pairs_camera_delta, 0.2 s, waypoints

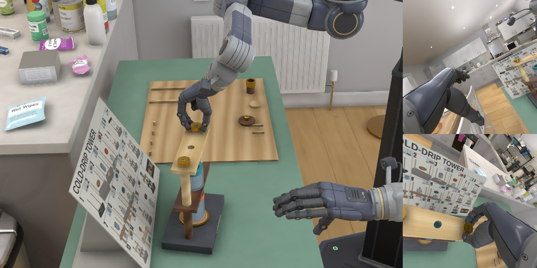R -13 -23 1405, 6 85 53, -86 -22 45, 25, tips 15 26 125, 24 66 125, 6 66 125, -10 42 56, -22 42 51. L 190 160 1076, -69 53 49, 72 53 45, 96, tips 15 12 123, 21 -106 124, 4 -106 125, -13 -107 122, -28 -104 102. Base. Camera 1013, -3 -84 -54

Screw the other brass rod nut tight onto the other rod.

R: position x=+0 y=+0 z=+0 rotation rx=-1.1 ry=-17.7 rz=-12.0 grip=+5 thumb thumb_x=-1 thumb_y=-2 thumb_z=+0 index index_x=+0 index_y=+4 index_z=+0 middle middle_x=+0 middle_y=+4 middle_z=+0 ring ring_x=+0 ring_y=+0 ring_z=+0 little little_x=+1 little_y=-1 little_z=+0 | L: position x=+0 y=-1 z=+0 rotation rx=-0.1 ry=+0.0 rz=+0.0 | base forward=+0 left=+0 turn_left=+0.0
